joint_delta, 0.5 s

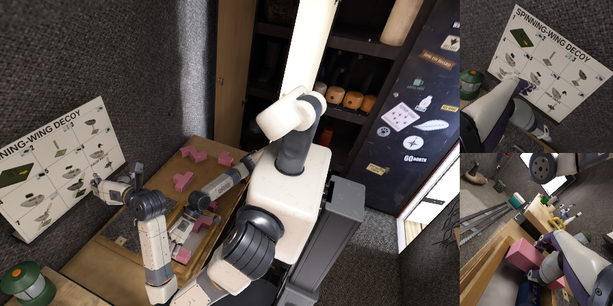R joints 31 25 -73 103 56 -33 -35, 373 112 855, 17 35 -92, -3 94 35, 37, tips 14 18 125, 24 70 125, 6 71 125, -10 43 56, -22 42 51. L joints 26 21 -14 135 13 -79 96, 559 135 1221, 60 -72 -36, -77 -64 -3, 96, tips 15 12 123, 21 -106 124, 4 -106 125, -13 -107 122, -28 -104 102. Torso joints 791. Base. Camera 16 535 1841, 27 -71 -65, -91 -41 7

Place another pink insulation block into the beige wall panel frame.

R485488512508433468545485t501518497i499493499m500492498r500499500l500500500 L500500500501500500500500
